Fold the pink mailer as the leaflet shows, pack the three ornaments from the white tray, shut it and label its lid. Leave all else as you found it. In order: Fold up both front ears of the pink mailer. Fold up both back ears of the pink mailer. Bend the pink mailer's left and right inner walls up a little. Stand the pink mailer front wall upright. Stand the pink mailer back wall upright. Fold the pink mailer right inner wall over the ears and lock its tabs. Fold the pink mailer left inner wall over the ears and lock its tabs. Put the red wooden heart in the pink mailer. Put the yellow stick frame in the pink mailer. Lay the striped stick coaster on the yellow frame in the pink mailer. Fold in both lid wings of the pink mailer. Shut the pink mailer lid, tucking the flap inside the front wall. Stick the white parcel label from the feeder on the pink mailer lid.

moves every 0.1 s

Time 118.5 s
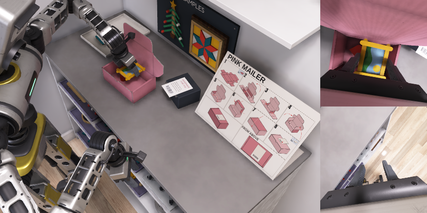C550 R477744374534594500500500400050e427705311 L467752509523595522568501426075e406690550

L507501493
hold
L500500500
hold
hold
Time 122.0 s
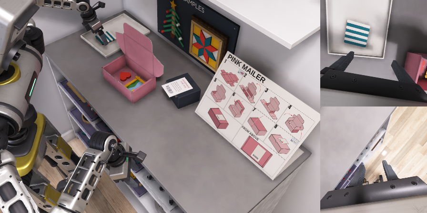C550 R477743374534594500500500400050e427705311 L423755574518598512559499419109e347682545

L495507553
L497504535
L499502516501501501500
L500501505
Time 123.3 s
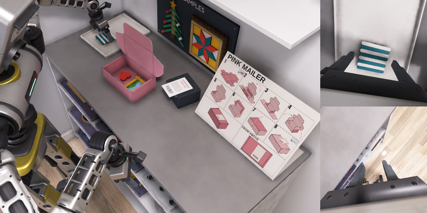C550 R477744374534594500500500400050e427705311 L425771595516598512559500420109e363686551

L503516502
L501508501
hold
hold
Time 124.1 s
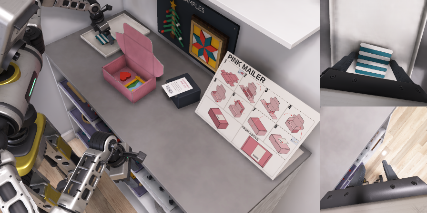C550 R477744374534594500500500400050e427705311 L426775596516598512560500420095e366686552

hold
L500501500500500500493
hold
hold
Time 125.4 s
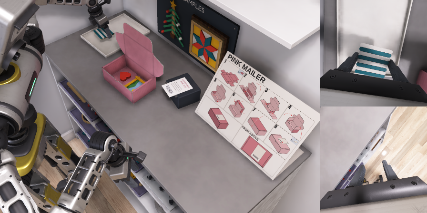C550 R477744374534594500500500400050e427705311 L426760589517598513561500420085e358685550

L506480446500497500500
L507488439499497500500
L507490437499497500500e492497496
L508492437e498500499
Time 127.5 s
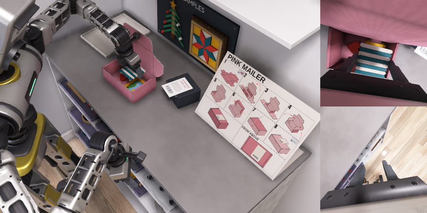C550 R477744374534594500500500400050e427705311 L468753508515598514569500427085e407690549

L500534500
L500541500
L500539500
L500529500
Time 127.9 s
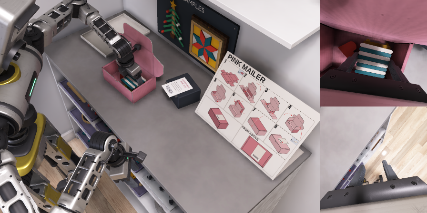C550 R477744374534594500500500400050e427705311 L468769508515598514569500427085e409695548

L499517500500500500510
L500507500500500500509
hold
L500500500
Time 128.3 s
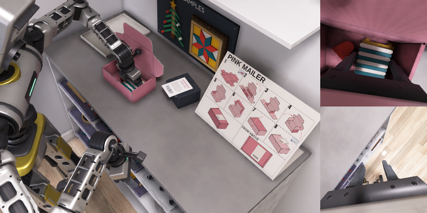C550 R477744374534594500500500400050e427705311 L468774508515598514569500427094e410697548

hold
hold
L500489500
L500477500
L500464499
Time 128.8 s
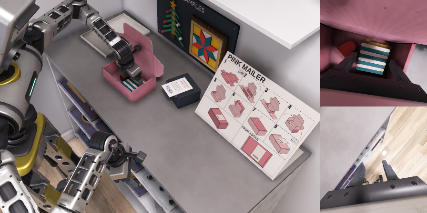C550 R477744374534594500500500400050e427705311 L467767508515598514569500427094e409695548

L501456497500502500493
L505459485501510498500e505488499
L508468473502518497493
L510479465502522497500
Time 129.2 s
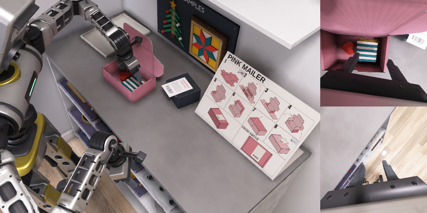C550 R477744374534594500500500400050e427705311 L469751502520597513557499418080e410691548

L511487462501524496493
L511490461501525495500
L511490461502525495493
L510490460502525496500
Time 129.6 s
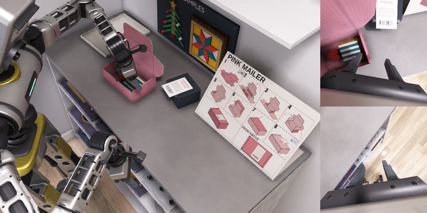C550 R477744374534594500500500400050e427705311 L475745482531595505518499402066e420691543

L510491463502523496493e522496486
L506495478501514497500
L502499493500505499493
hold
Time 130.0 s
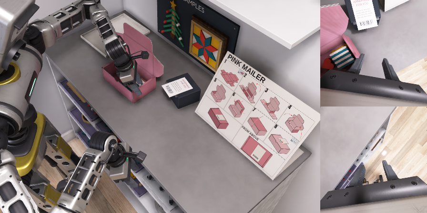C550 R477744374534594500500500400050e427705311 L477744474534594500500500400052e426690539

hold
B500500501
B500500507
B500500517
L500500500500499500497 B500500530
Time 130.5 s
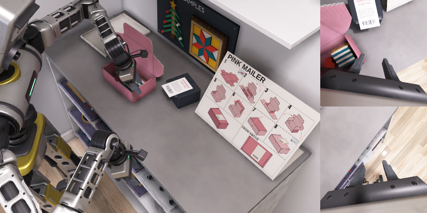C550 R478744377534594501503500400050e429705312 L475744477534594501502500400052e423690540

R500500501 L499500501 B499500541
B499500551
R500500501 B499500560
L500500501 B500500567
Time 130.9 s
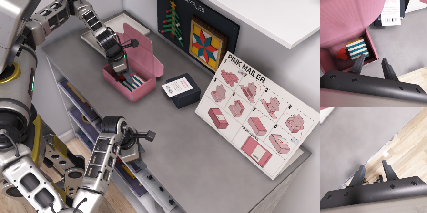C550 R484744394533594506518500402050e445705323 L465744492534594507518500402049e405690547

B500500572
B499500574
R500499501 B499500575
B499500573
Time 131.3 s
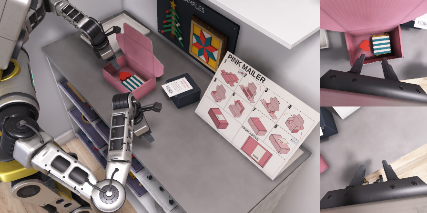C550 R487744421531594514540500408050e466705343 L447744513531594514540500408049e375690552

R500500500 B499500569
B499500564
B500500556
B500500547
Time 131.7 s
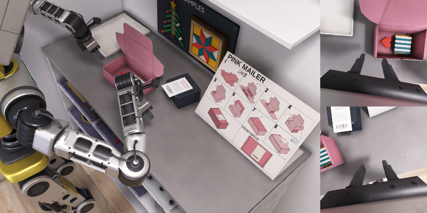C550 R485744444528594519557500418050e480705364 L427744526528594520558500418049e349690551

B500500536
R500500499 L501500499 B499500524
B499500512
R501500498
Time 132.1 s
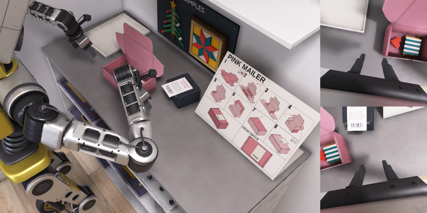C550 R483744453526594521563500423050e484705373 L419744530526594522564500423049e339690548

L501500500
hold
hold
R500499502500498500497 L501499501500503500497
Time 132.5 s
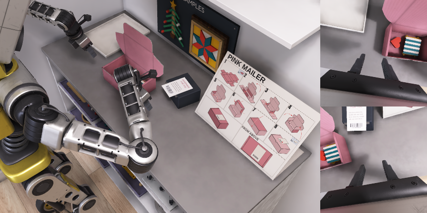C550 R483744453526594522563500423050e484705372 L419744530526594522564500423049e339690548

R504496510503485500500 L507494505500516499497
R507493520506472500500 L513487510499531497500
R508492523506466500500 L514484512499537496500
R508491523506465500496 L514485513500538496496
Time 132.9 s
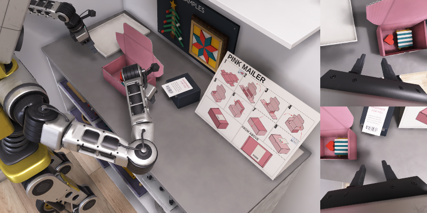C550 R485741460515592535586505450047e484704371 L424739534535593509530498405046e335689548

R507491523507465499500 L514485513500539497500
R507491522507465499500 L514485512499539497497
R507491521506465499500 L513485511499539497500
R506491521506465500495 L513485513500538496497e519497502
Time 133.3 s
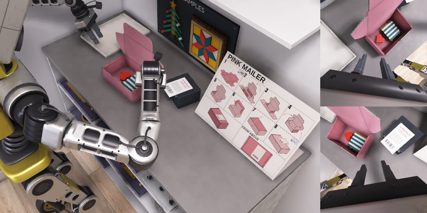C550 R489737470493588546600507502043e485704375 L430732539538591485472496404039e337689548

R507491521507465500500 L518485517500538496500
R508492521507466499500 L523486521500536497500
R512493524506468499500e502495540 L530491525500524498500
R515493526505471499500 L535496530501512498500
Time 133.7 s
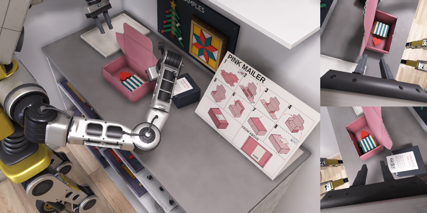C550 R492734478471584546589505546038e486704389 L438727547531589467432497427036e354688548

R519495528504479499500 L526499524501505499500
R525498530502489499500 L511501511
R523499525
R514500515500500499500
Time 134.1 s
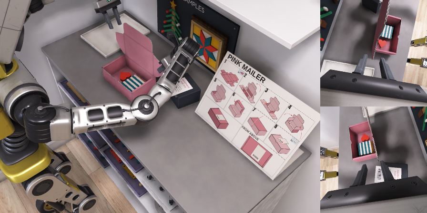C550 R502731492459582541573502568038e484699411 L447726554530589465426498432036e365687545

R508501506500500499500
R504501502
hold
hold
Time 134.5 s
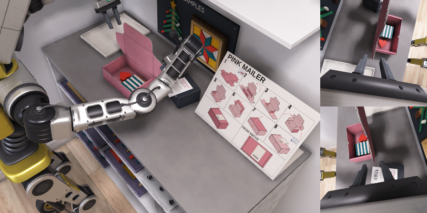C550 R504732494460582541573502569038e483697415 L447726554530589466427498432036e365687545

hold
R495511505500500500495 L503511496500499500497
R490521511500500500492 L507522492500499500494
R488524513501500500500 L508526491
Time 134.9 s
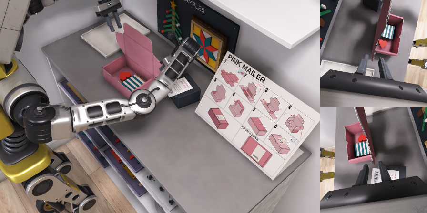C550 R501736496460582541573502568030e482700416 L448731553530589466427498431030e365689545

R489522512 L507524491501499499500
R493514508 L505516493
R496507504500500499470 L502507497500500500470
L501502499
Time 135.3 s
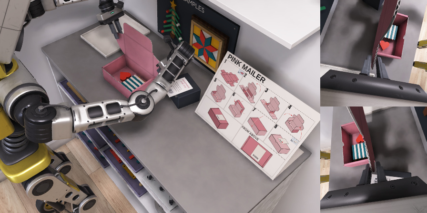C550 R498743500460582541573501569003e480704417 L451738550531589467428499431003e365693545

hold
L501501500
R500501500500502500500 L501501500500498500500
R497501498500512500500e507506478 L499501497500488500500e485497504
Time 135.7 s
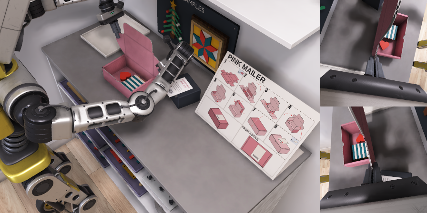C550 R498743500461582542574501568002e481704416 L451738550531589467428499430002e365693545

R494501495500523500500 L496501494500478500500
R490500494500528500500 L495501492500472500500
R489500495500530500500 L496501492500470500500
R488500497500530501500 L497501491500469500500
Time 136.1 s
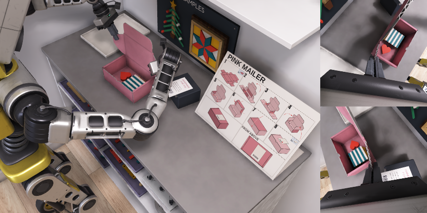C550 R494743497481582554594500534002e484708400 L449738547541589482461500408002e354691548

R487500498500530501500 L498501491500469500500
R487500500500530501500 L500501491499470500500
R487500501500530501500 L501501491499470501500e503492500
R487500503500530501500 L501501491499470501500e509493499
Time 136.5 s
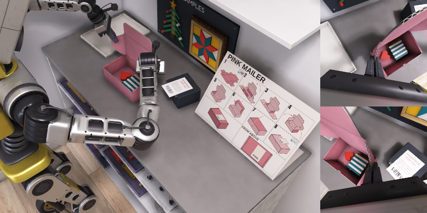C550 R489743496508582557599500487002e484709394 L448738543545589503507500400002e351689548

R487500504500530501500 L502501491500470500500e514496498
R488500506500530501500 L503501491500469500500e519497497
R488501507501529501500 L504501491500470500500e522497496
R488502506503528499500e496506516 L503502490502471497500e521500496
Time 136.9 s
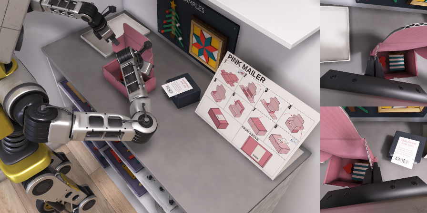C550 R484743498533581548583500444002e482711403 L449738539540589524551500414002e358687547

R487504505507526496500e489511525 L501504489504473493500e519503496
R487508501512519491500e489519511 L496508489509481488500
R488513496518509484500e492524492 L491512488516491482500
R490517493520502481500e492526481 L488516487519497480500
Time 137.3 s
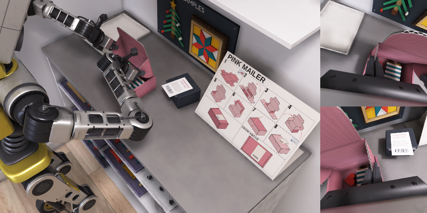C550 R479746498559565549563501422002e478719407 L447741534546575548574498433002e362691546

R492518493521500480500e490527481 L489518488520500480500
R494519495519498480500e489524483 L491519491520502481500
R495518496517497481500e489521486 L492519493520503483500
R496513497512497487500e492514491 L495513495514502489500
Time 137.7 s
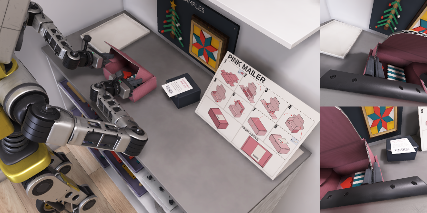C550 R477754495573527563565503424002e474729400 L442748529565540564571496430002e361703545

R496507499505497493500 L498507497507501495500
R497503500
L501501500501500500500
hold
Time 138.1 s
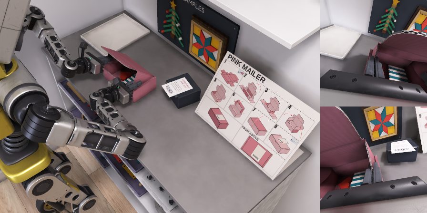C550 R476755495573519565566503425002e473731399 L441750529567533566571496430002e361706544

hold
L502500504501501501518
L500498504
L483490497
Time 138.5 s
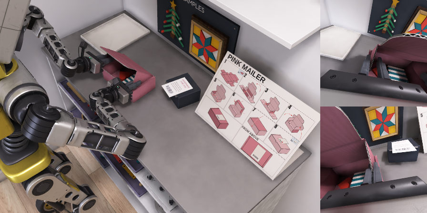C550 R475755495572520566567503426002e473731399 L441749529568533566570497429020e360706544

R501501500500500500500 L466480492500501501504
L465476508501505506500
L474476527503512513508e439457510
L490477527503519521500e443451504
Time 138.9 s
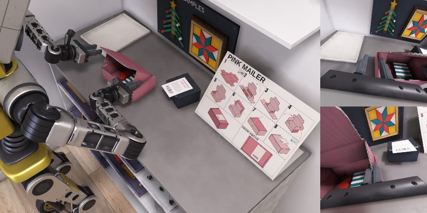C550 R475755495572519566567503426002e473731399 L427739534571541557560508420032e341695548

L504477519503524526508
L511478513503525526500
L512480511502524525500
L511482510502523525509
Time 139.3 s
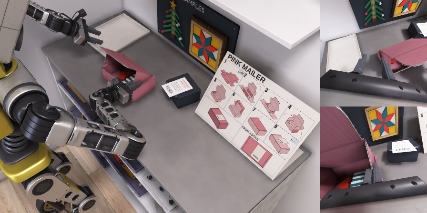C550 R475755495572519566567503426002e473731399 L431731540568564536525526407040e330678547

L512482506503524525500
L513482501503525525500
L516483494502525526507
L524486478502525527500
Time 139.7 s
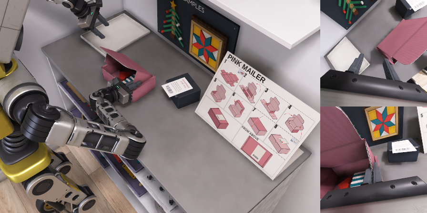C550 R475755495573519566567502426002e473731399 L439722540545588516473530409056e341664545

L530488463503526526505e568474484
L532491456503524525500e571480477
R501501500 L530497457502521522503e568490473
L524514464501517517500e556502476
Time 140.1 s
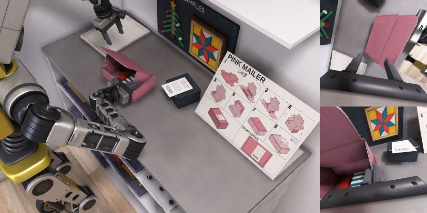C550 R476755495573519566567503426002e473731399 L452719521516598508435517426064e371656536

L516527474501512512500
L505527485501506506500
L498521493
L495519496
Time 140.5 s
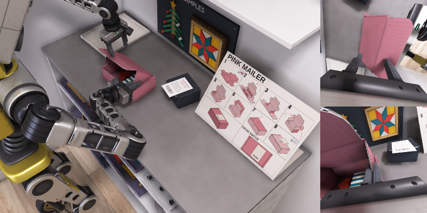C550 R476755495573518566567503426002e473731399 L454729515508599508428512432064e382660531

L495522497
L496524497
L497523499
L501522502e503507501
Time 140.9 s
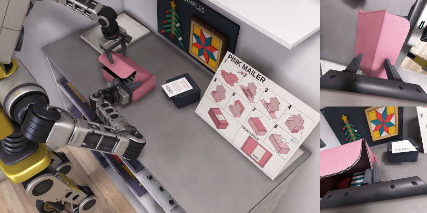C550 R476756495573518566567503426002e473731399 L452737513508599508428511432063e382663533

L503521504500500500496e504507500
L504518505
L504514506501500499491
L505510506506499493500
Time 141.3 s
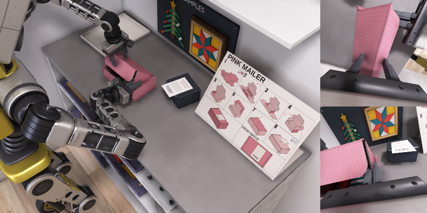C550 R476756495573519565566502425002e473731399 L454744515509599509428513432054e384666532

L505506506511499488491
R498500500501499501500 L505503506513500486500
R498500500 L505503506513500486489
L505502506512499488500e500490496
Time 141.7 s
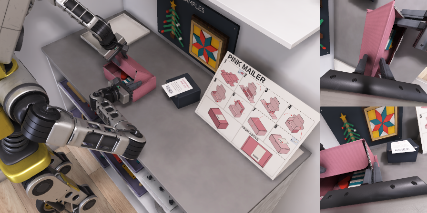C550 R476756495574519565566501425002e473731399 L456745517528592527433539437035e383663532

L504501504509500490491e502492495
L504500504507500492500
L502500503505499494496
L502500502
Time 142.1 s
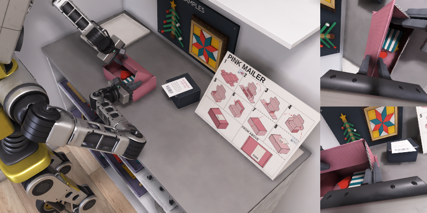C550 R476756495573520565566502425002e473731399 L457745518537586535438551441024e383660531

hold
L501501501500500499497
hold
L500501501
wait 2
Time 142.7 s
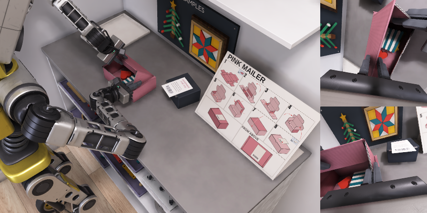C550 R476756495573520565566502425002e473731399 L457745518538586536438552441022e383660531

R502500499501500500518
R503500497
R495497490
R483493483501500501500
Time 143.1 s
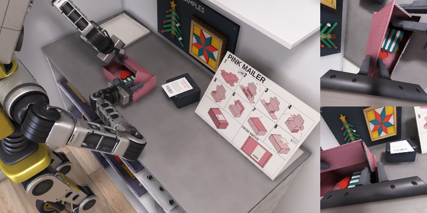C550 R475755493573519565566502425020e473731398 L457745518538586536438552441022e383660531

R477491478e499503492
R479491475e500501491 L499502500501500500500
R500489467e507492474 L497507499506501495500e502505501
R523488460499500499500e514480456 L494512497511501489500e503517505
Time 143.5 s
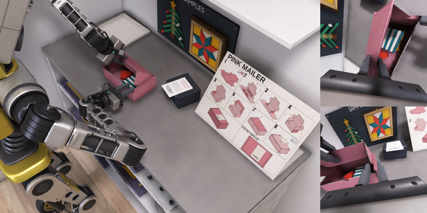C550 R469751481573520565566503425020e474731390 L457745518541583539440556444022e384661531

R535488466494499496500e516471456 L493515495514500486500e508524504
R536491478489497492503e514469466 L495516495514500485500e511531502
R528494491483496488500e511475483 L496517496513500485500e510541503
R518497501478495485500e508482499 L496517496511500487504e506543504
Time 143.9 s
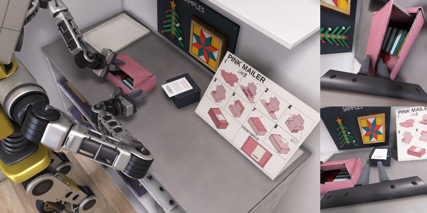C550 R483746470573522565568484429023e480718375 L454752516557562554455579458022e387675533

R512498507476494483500e508485508 L496512497497500502500e495517507
R510498508475494483500e508485512 L496505497483500519500
R509498508475494483500 L495501496476500526500
R509498508475494483504 L493501493475500526515
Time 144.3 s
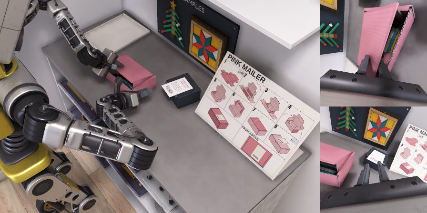C550 R488745473573527562565443449023e483712380 L452754514544580542441560446028e383675535

R509499508475494484500 L492503491476500525500
R509498508476494484500e506484516 L492504491479500522515
R510498508476494483500 L492508491484500516500
R510497508476494483503 L493510493490500511507
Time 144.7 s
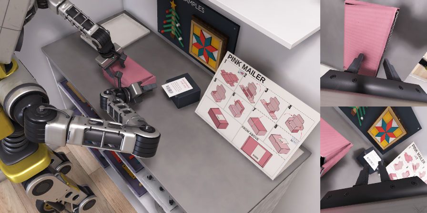C550 R491745476575532559552418478027e486705386 L450755511517597516429524434059e382675536

R510497508475494483500 L495512496495500506500
R509498507477494485500e502484518 L497513498
R505499504486497491500e502488511 L497513499
R502499501e501497502 L498513500
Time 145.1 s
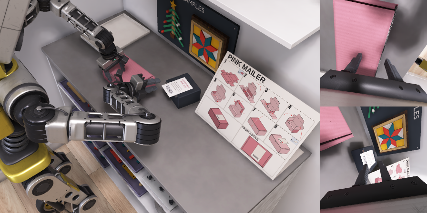C550 R495743480578534553531406514030e487699393 L448760510511599510428515432066e383678536

L498510500
hold
R500501501
R500501501500499500500
